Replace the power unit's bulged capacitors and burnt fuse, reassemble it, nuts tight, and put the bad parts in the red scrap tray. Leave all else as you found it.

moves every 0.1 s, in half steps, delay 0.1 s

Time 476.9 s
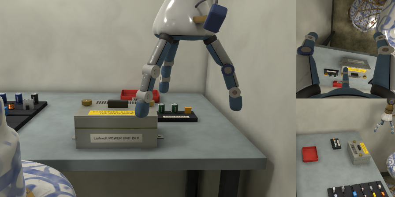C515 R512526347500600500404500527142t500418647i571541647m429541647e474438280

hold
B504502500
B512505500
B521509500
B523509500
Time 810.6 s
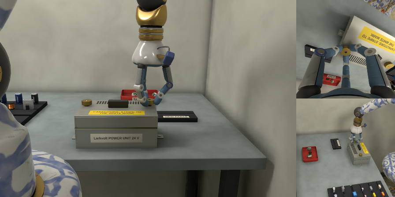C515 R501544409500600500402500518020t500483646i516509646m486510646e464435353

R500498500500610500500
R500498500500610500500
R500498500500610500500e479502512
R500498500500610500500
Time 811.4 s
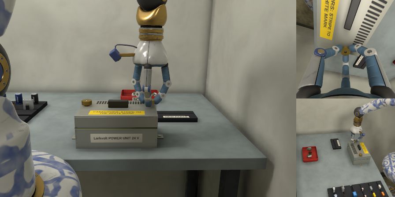C515 R501544409499600500527500596019t500483647i516509646m485509646e458436357

R500498500500608500500
R501498502500610500500
R501498502500610500500
R500498500500610500500
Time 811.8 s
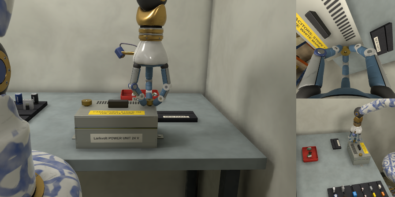C515 R501544409500600500589500545019t500483647i515509646m485509646e454437360

R500496500500610500500
R500496500502610499500e473508517
R500498500499608498500
R500496500499608498500
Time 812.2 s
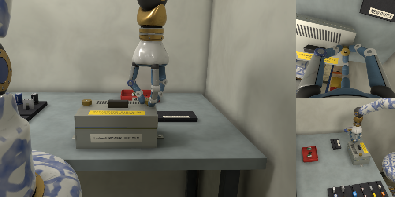C515 R501544409499600500593501464019t500483647i515509646m484509646e450438363

R500496500500610500500
R500496500502610499500
R498496501500610500500
R498496501500610500500
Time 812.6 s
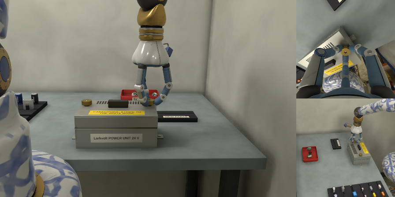C515 R501544409500600500536500407019t500483647i515510646m484509646e444441367

R500496500499602498500
R500496500499562498500
R500496500500522500500
hold
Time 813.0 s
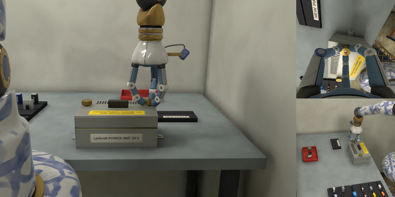C515 R501544409500600500469500405019t500483646i515510646m484509646e439444372

hold
R498496501500496500500t500509496i491493495m509492495
R498496501500484500500t500503499i497498499m503497499
R500494500500446500500t500499500i500501500m499500500
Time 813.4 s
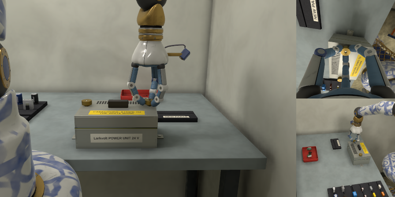C515 R501544409500600500468500405020t500483646i516510647m484509646e439444371

R500494500500406500500t500499500i501500500m499501500
R500494500500388500500t500498499i501500499m499501499
R500496500500384500500t500498499i502500499m499502499
R502498499498384501500t500496500i504502500m497503500
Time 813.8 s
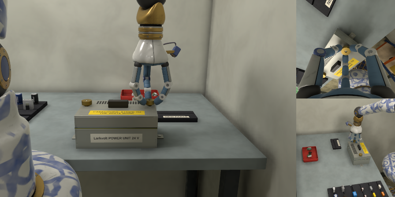C515 R501543409500600500528500404024t500481647i517511647m482510647e444440367

R502500499500384500500m497502500
R500500500500384500500t500497500i502501500m498501500
R499500498500384500500e518492488
R500500500500384500500t500499500
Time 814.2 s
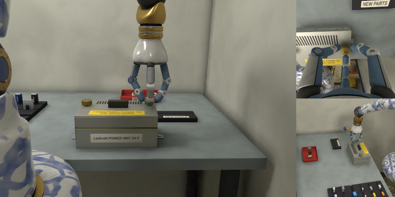C515 R501543409500600500592500460031t500477647i520513647m479512646e450438362

R500500500498384501500
R500498500498384501500
R500500500500384500500
R500500500500384500500
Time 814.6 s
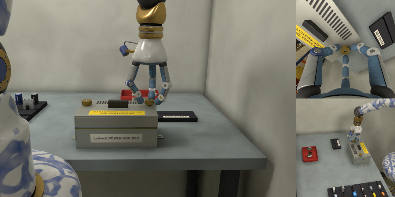C515 R501542409500600500589500546032t500476646i520512646m479512646e454436359

R500500500500384500500
R500500500500384500500
R500500500498384501500
R502498499498384501500
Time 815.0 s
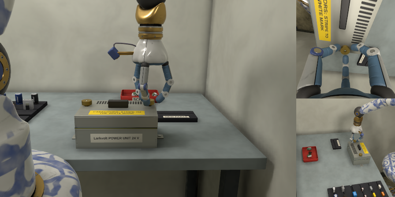C515 R501543409500600500521500598032t500476646i520512646m479512646e458435356

R500498500500384500500
R499500498500384500500
R500500500500384500500
R500500500500384500500
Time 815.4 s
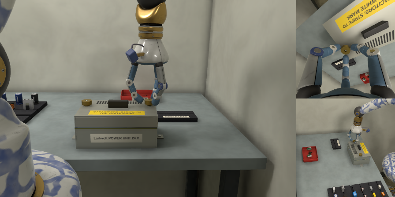C515 R501543409500600500438500578032t500476646i520512646m479512646e462435354

R500500500500382500500e509502495
R500502500500382500500
R500504500500392500500
R502502499500434500500
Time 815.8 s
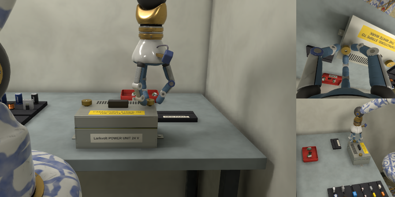C515 R501543409500600500400500500032t500476646i520512646m479512646e464435352

R500500500500476500500
hold
hold
R500500500500502500500t500502500i498498500m502499500
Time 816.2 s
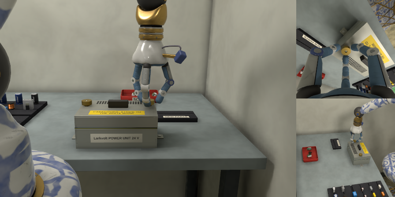C515 R501543409500600500404500470032t500476646i520512646m479512646e465435352

Rt500505500i496497500m504498500
R500500500500504500500
R500500500500512500500t500505500i496498500m504498500
R500500500500548500500t500505500i500499500m504498500
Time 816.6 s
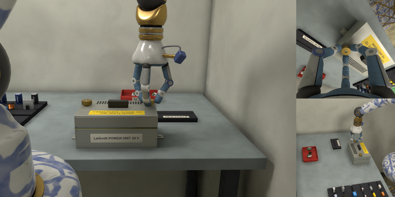C515 R501543409500600500404500472025t500480646i518510647m482511646e465435352

R500500500500588500500t500502500m504498500
R499500498500606500500t500502499i496498498m502498499
R499500498500608500500t500507497i488495495m507495496
R499500498500608500500t500513494i483492492m513492492
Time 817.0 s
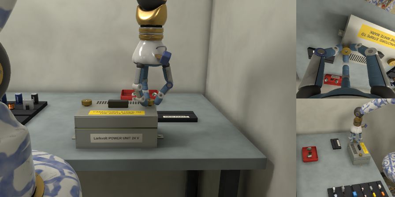C515 R501543409500600500404500527022t500482647i518509647m485509647e463435353

R500500500500608500500t500514493i483491491m515492491
R498498501500610500500
R498498501500610500500
R498498501500608500500
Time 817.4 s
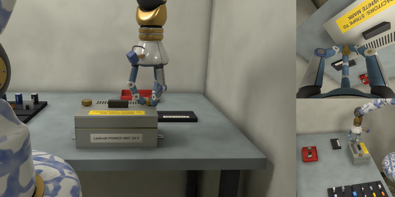C515 R501543409500600500455500589019t500483646i516509646m485508646e461435355

R498498501500608500500
R499498503500608500500e480502513
R499498503502608499500
R499498503502608499500
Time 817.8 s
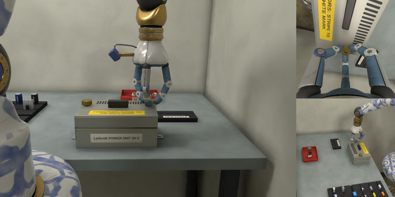C515 R501544409500600499535501594019t500483646i516509646m485508646e457436357

R499498503500608500500
R499498503500610500500i485490492m515494493
R501498502502610499500
R501498502502608499500
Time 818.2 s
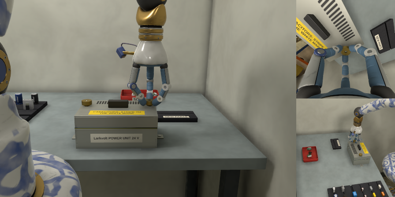C515 R501544409500600500593501538019t500483646i515509646m485508646e454437360

R501498502500608500500e474508519
R501498502500608500500
R501498502499608498500
R501498502501610497500
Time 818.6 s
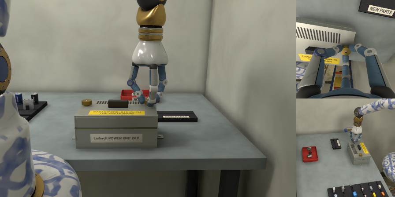C515 R500544409499600500591501458019t500483646i516509646m485508646e449438364

R501498502502610499500
R503498501500608500500
R503498501500608500500
R502500499500608500500
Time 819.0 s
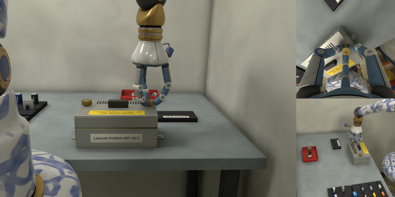C515 R500544409500600500530500405019t500483646i516509646m485509646e443441368

R502500499500600500500
R502498499499564498500
hold
hold
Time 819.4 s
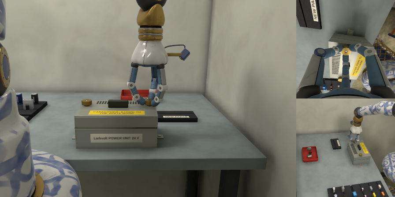C515 R501544409500600500464500407019t500483646i516509647m485509646e438444372

hold
R502498499500496500500t500506497i492495496m508497496
R502498499500486500500t500499500i499500500m501500500
R502496499500450500500i501500500m499500500
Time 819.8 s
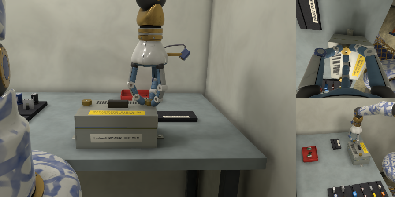C515 R501544409500600500464500407020t500483646i516509647m485509646e438444372

R500496500500412500500t500499500i502500500m499501500
R500496500500394500500t500498500i502500500m499502500
R500496500500392500500t500497500i502501500
R500498500500392500500t500496500i503501500m498502499e523488480
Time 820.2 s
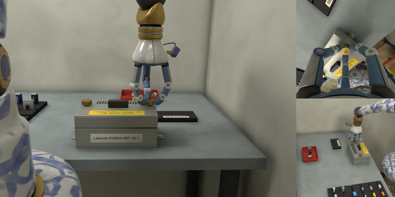C515 R501543409500600500529500404025t500480646i518510647m482510647e443441368

R500500500500392500500
R500500500498392501500t500499500
R502498499498392501500m499501500
R502500499501392502500t500499500i500501500
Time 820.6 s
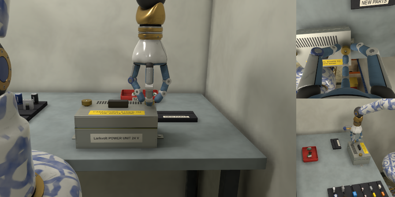C515 R501543409500600500590500456030t500477646i521511647m480511646e448438364

R500500500501392502500
R500500500500392500500
R500498500500392500500
R499498498500392500500
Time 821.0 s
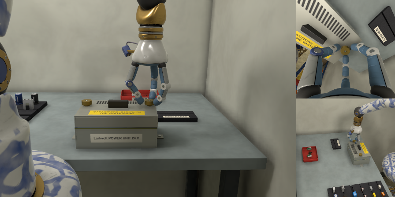C515 R501543409500600500593500536031t500476646i521512647m480512646e453437360

R500500500500392500500
R500500500500392500500
R500500500498392501500
R500500500498392501500
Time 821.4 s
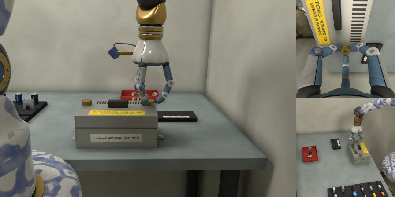C515 R501543409500600500537500593031t500476646i521512647m480512646e457436357

R500500500500392500500
R500500500500392500500
R500500500500392500500e507500496
R500500500500392500500
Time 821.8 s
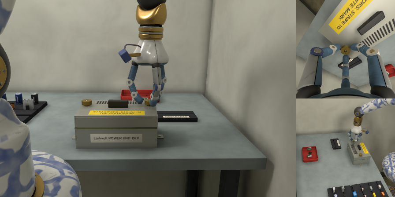C515 R501543409500600500457500590031t500476646i521512647m480512646e460435355

R500498500500392500500
R500500500500392500500
R500502500500392500500
R500502500500392500500
